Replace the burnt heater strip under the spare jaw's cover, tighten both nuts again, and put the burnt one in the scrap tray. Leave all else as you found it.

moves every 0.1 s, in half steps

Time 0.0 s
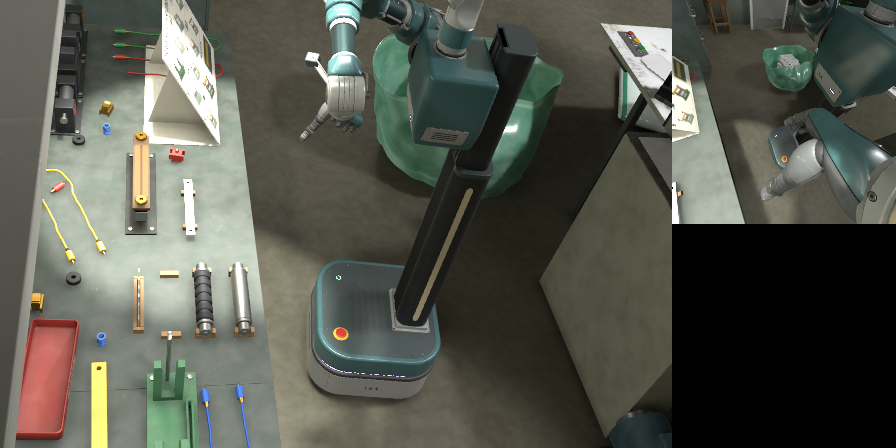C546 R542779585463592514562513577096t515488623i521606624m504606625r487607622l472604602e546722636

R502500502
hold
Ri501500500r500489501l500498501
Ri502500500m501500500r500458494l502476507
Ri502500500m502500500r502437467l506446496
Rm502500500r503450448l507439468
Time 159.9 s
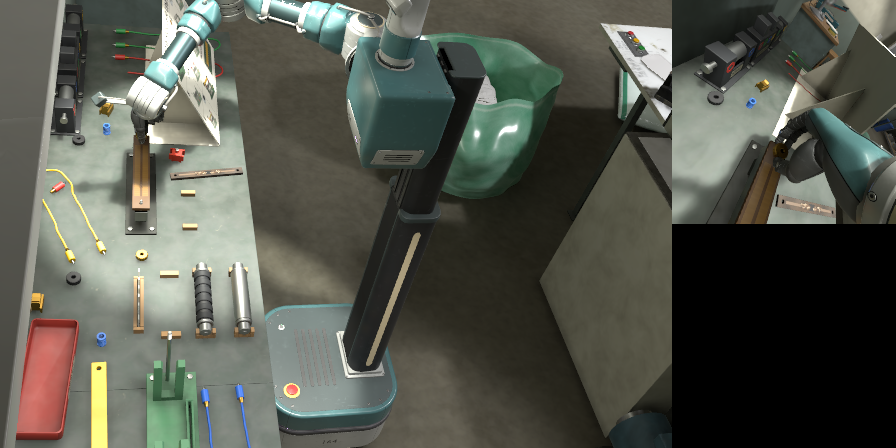C546 R440826612500600500495500600017t514530624i524562625m506562625r490541557l478541552e482748653

R500496498502614500500e478494437
R500496500500616502500m500492497r500501499l500501500e484488448
R500496500500616502500
R500496500500614502500
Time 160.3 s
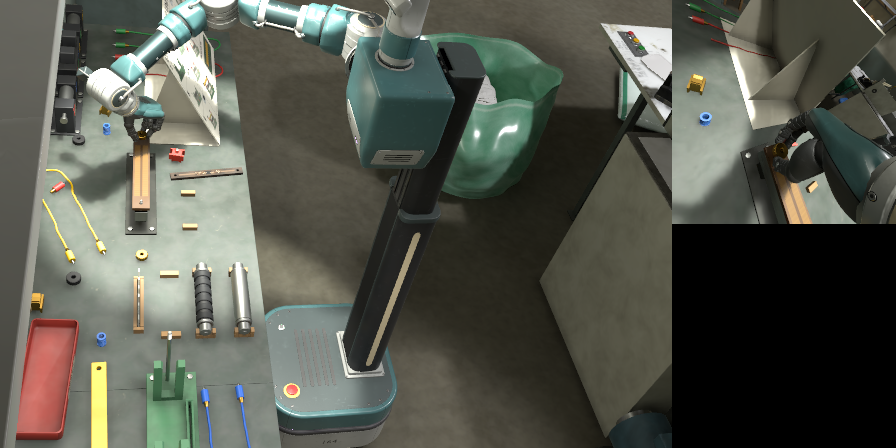C546 R440826612500600500561500579018t514530624i524562626m506562625r490542556l478542551e479747643

R500498500500614502500
R500498502500614502500
R502498502500616502500
R502498502500616502500e513514544
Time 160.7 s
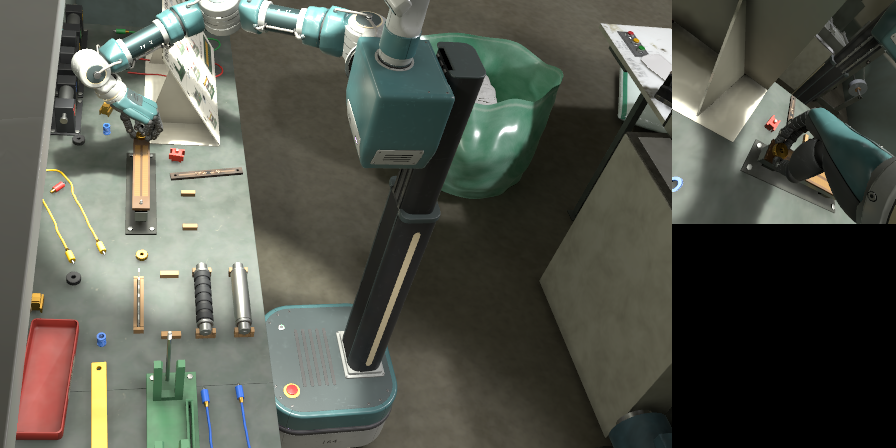C546 R440826612500600500600500502018t514530624i524562626m506562625r490542556l478542551e480753646

R502498502500614502500
R502498502500608502500
R502498502500572502500
Rt505516495r499501499
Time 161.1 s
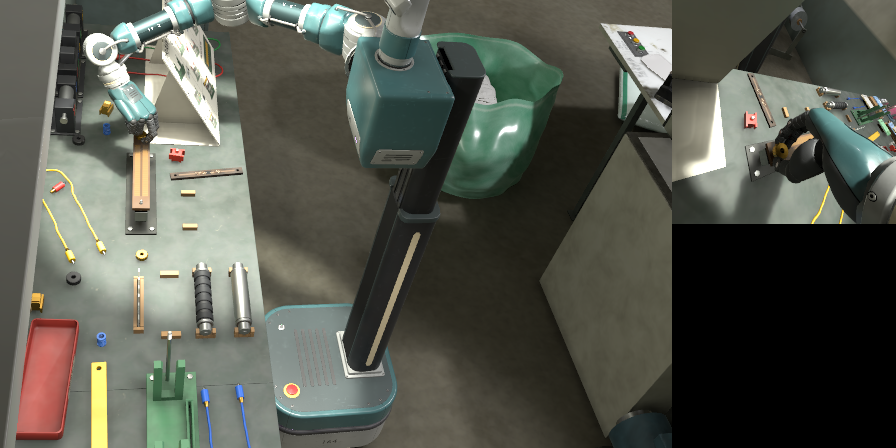C546 R440826613501600500584500446018t514530624i524562626m506562625r490542556l478542551e485754658

hold
hold
R502498502498500500500
hold
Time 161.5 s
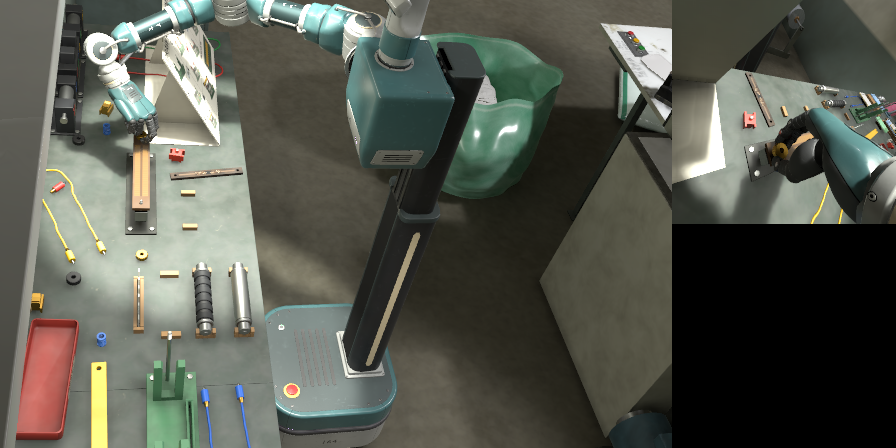C546 R439826612501600500583499444018t515530624i524562626m506562625r490543556l478542551e485754658

hold
Rt502508498i499495498m500496498
R502496502t500499500i500499500m500499500
Ri500501500m500501500
R502496502500496502500t500499500i500502500m500501500
R502496500500478502500t500498500i500502500m500502500
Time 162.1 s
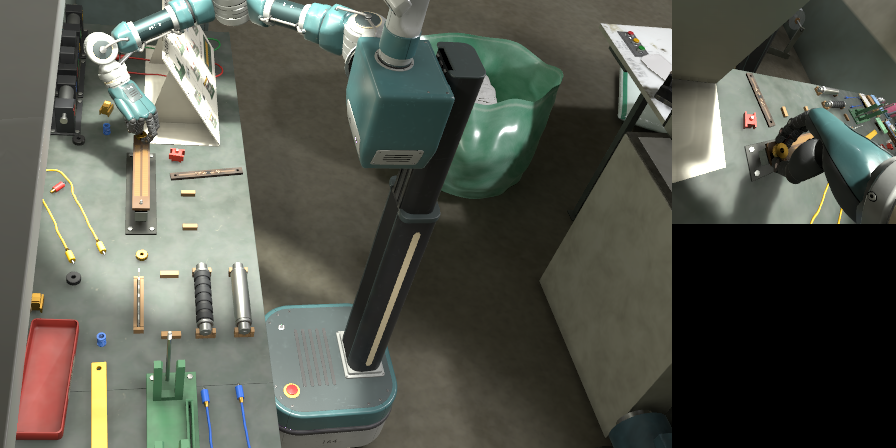C546 R439826613500600500584500446022t515528624i524565626m506565626r490543556l478542551e485754659

R502496498500454500500t500497500i500502500m500502500
R502496498500424500500t500495500i500506500m500506499r500499504l501498502
R501496496500400500500m500506499l500499503
R501496496500388500500m500504500r500498507l501498505
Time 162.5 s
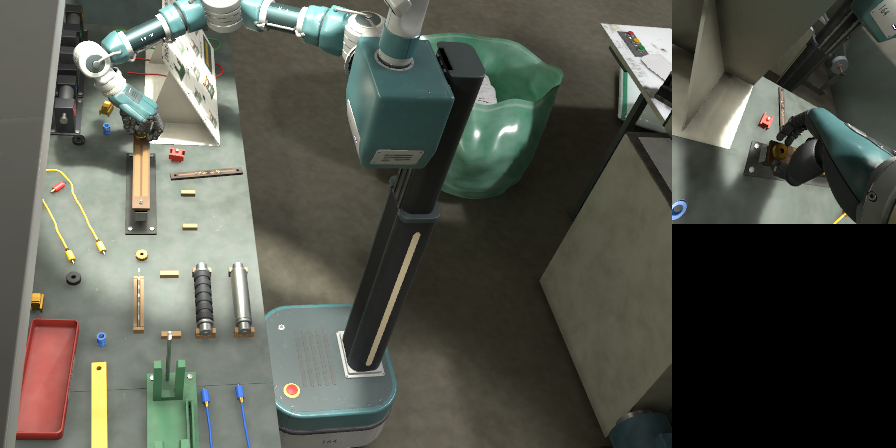C546 R439825613500600499600500499032t515523624i524570626m506571625r490542559l478541553e481753649

R501498496500386500500t500499501i499501500l500499504e482480448
R502498498502386500500r500501503
R504498499502386500500r500500502l500500502
R504498497500386500500r500500502
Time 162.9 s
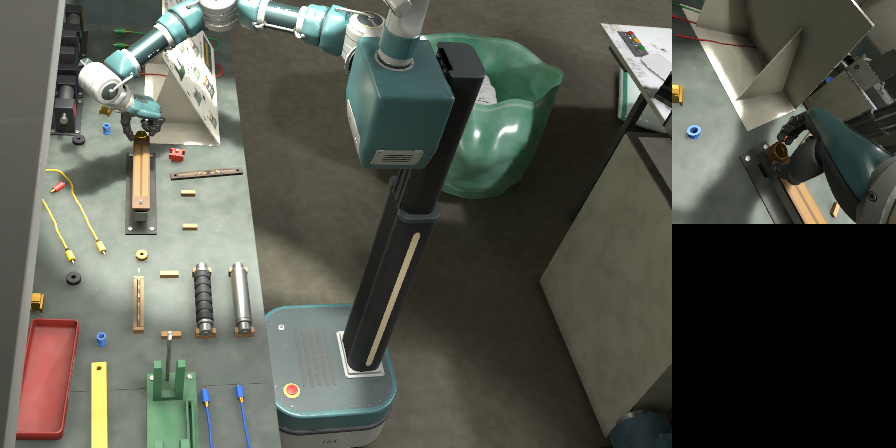C546 R439825612500600500570500571033t515523625i523571626m506572626r490541564l478540557e479749643

R502498498500388498500l501500502
R502498498500388498500
R504500497500388500500r500499501
R504498497500388500500
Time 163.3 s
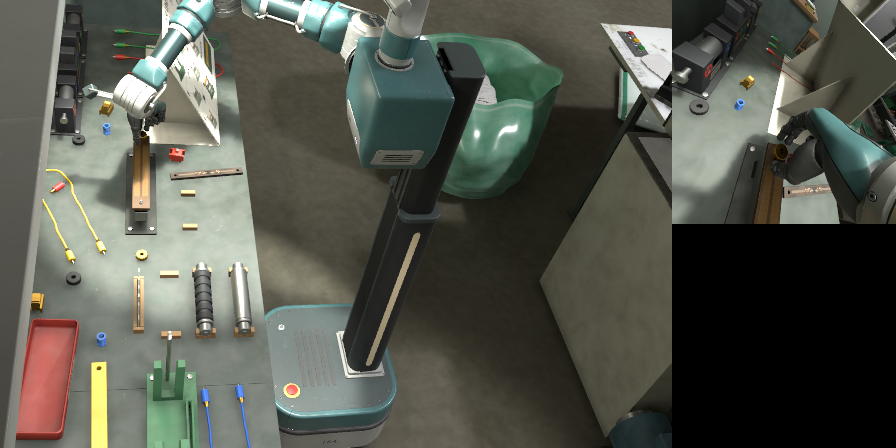C546 R439825612500600500508500600033t515523625i523571626m506571626r490541565l479540559e480742647

R504498497500388500500l500499501e520462549
R504498497500386498500
R506500497500386498500e537486577
R506500499500388500500
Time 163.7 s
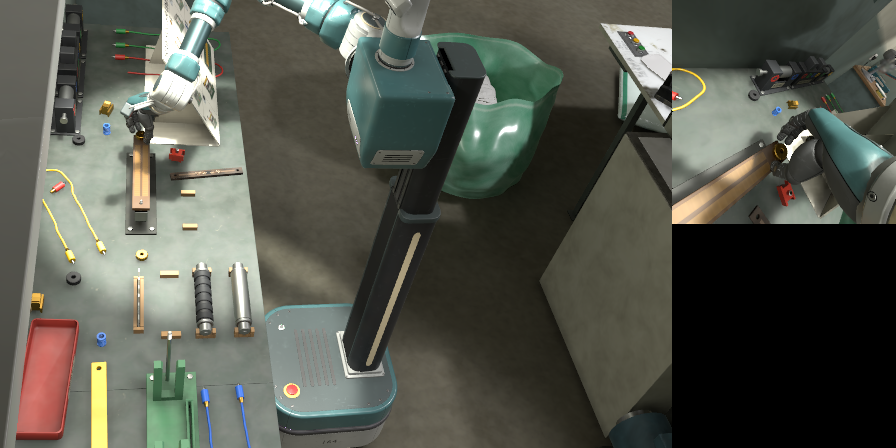C546 R440825612501600500427500568033t515523625i523571626m506571626r490540566l478539560e485736659

R504502499498388500500e558516598
R502502500498388500500
R502502502500394500500e567528587
R502498500500430500500
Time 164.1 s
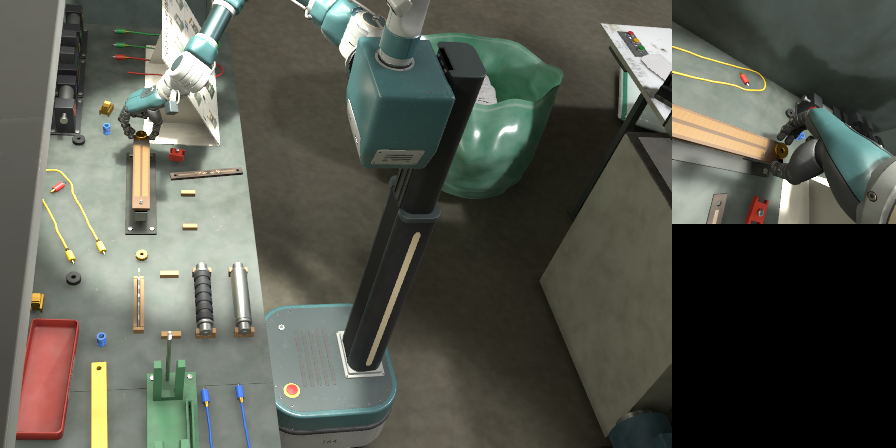C546 R440826612500600501400500500033t515523625i523571626m506571626r490540566l478539560e497739677

hold
hold
hold
hold
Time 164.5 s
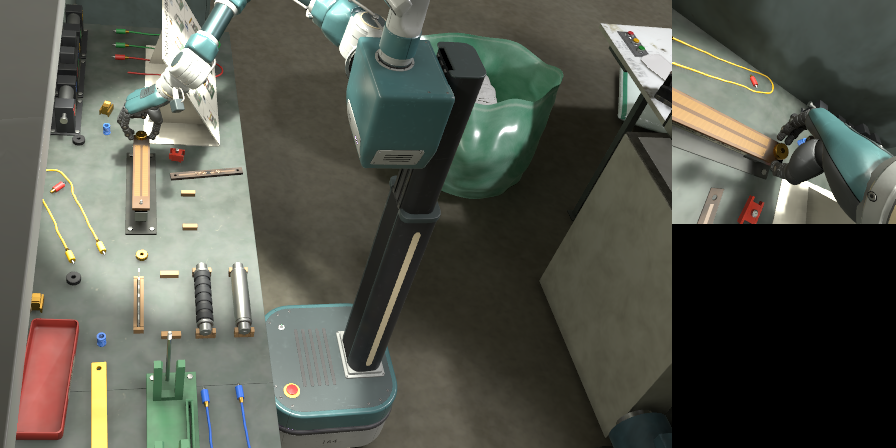C546 R440826612500600501400501495033t515523625i523571626m506571626r490540566l478539560e499740680

hold
Rt500504500i500496500m500497500
Rt500506500i500494500m500495500
R502500500t500506500i500494500m500494500
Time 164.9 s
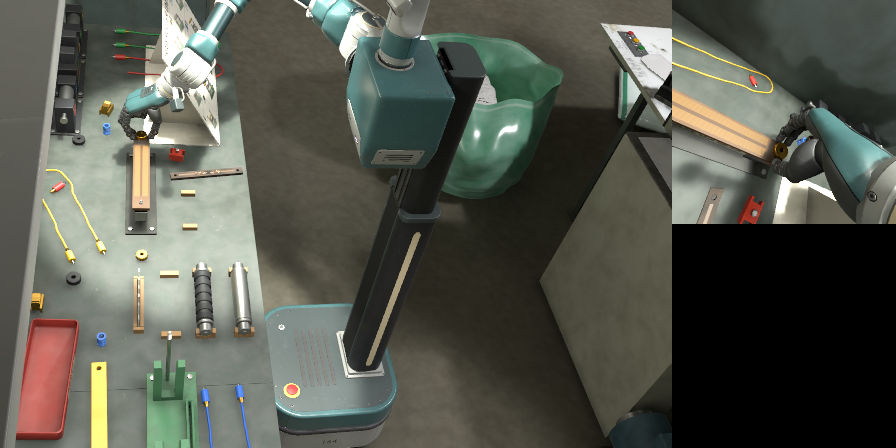C546 R440826612500600500400500495025t515527625i523566626m506568626r490540566l478539560e499740680

Rt500506500i500494500m500494500
Rt500505500i500494500m500494500
R502498500t500501499i500497499m500499499
Rt500508497i499495498m500496498r500500499l501501499
Rt501515495i499492497m500494497r500500497l501500497
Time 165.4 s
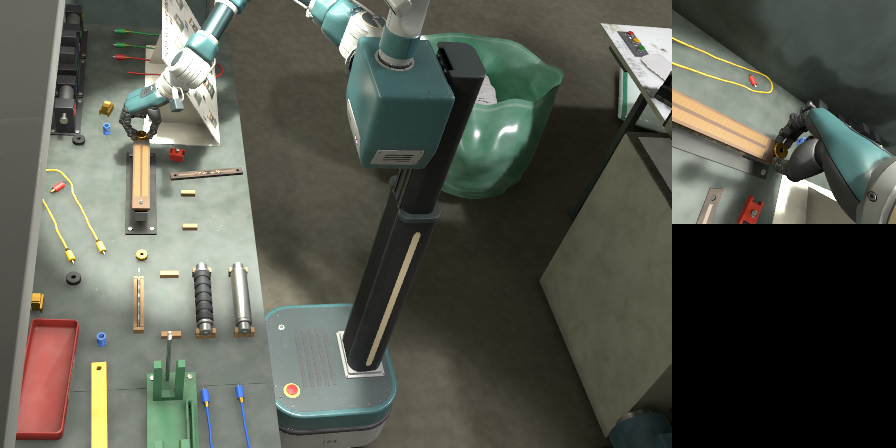C546 R440826612501600500400501495020t515529625i524564626m506564625r490540566l478539560e499740680

R502498500500502500500t502520494i498490497m500491497l501500497
R502498500500522502500m500492497r500500497l501500497
R502498498500546502500i498489497r500500497l501501497
R500498498500576500500t501518494
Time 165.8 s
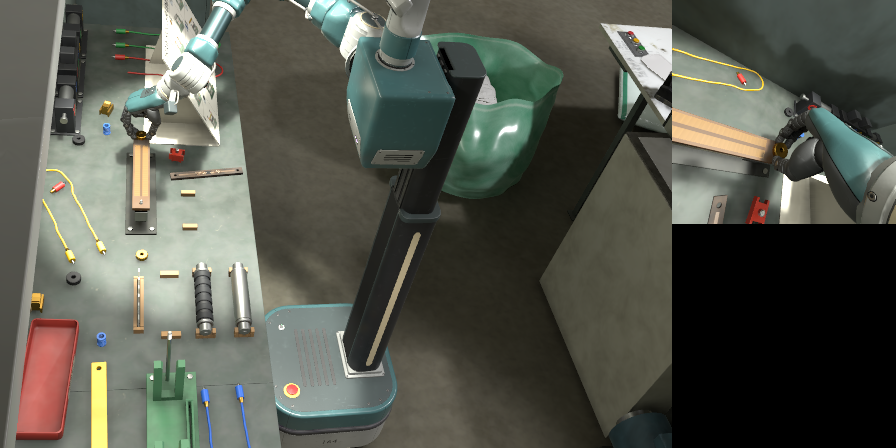C546 R440826612500600500401500516018t515530624i524563626m506563625r490540561l479540555e497741678

R500498498500600500500r500500497l500500498
R500498498500612500500r500501497l500500498
R500498498500614502500
R500498500500614502500i499491497r500501498l500501498e458518426
